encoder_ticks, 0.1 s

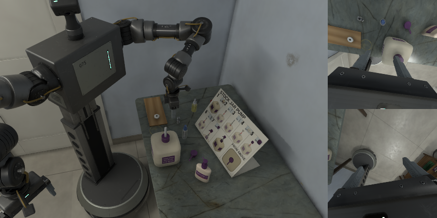R joints -11 119 10 119 -73 23 128, 364 -518 465, 0 0 -100, 0 -100 0, 110. L joints 97 32 -116 130 -69 -10 -131, 387 222 270, 0 0 -100, 70 -72 0, 66. Torso joints 882. Base. Camera 853 -550 1189, -39 59 -71, 83 56 0
1917,3401,2164,3407,1219,2310,3510,110,3150,2412,724,3533,1265,1935,563,66,882,0,0,2048

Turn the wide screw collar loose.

1918,3401,2164,3407,1219,2310,3510,110,3171,2309,753,3485,1264,1988,521,66,882,0,0,2048
